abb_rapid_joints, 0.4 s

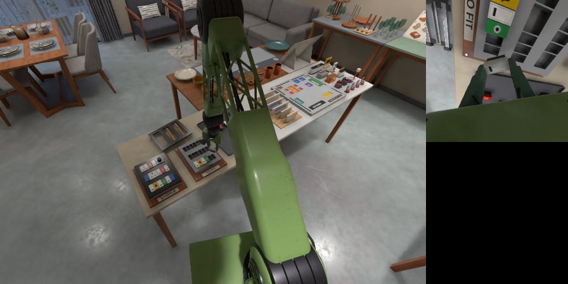R joints -4 57 120 -4 3 44, 735 47 92, 0 0 -100, 58 81 0, 44. Torso joints 869. Head -11 49. Camera 16 181 987, 65 -12 -75, -18 -98 0
MoveAbsJ [-4.1,56.6,119.9,-4.1,3.5,43.6], vmax, fine, tool0;
g_MoveTo 43.5;
Set_torso [868.5];
Set_head [-10.5,48.9];

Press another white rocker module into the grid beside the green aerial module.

MoveAbsJ [-6.0,56.7,122.8,11.2,0.4,58.5], vmax, fine, tool0;
g_MoveTo 36.9;
Set_head [-10.6,48.9];
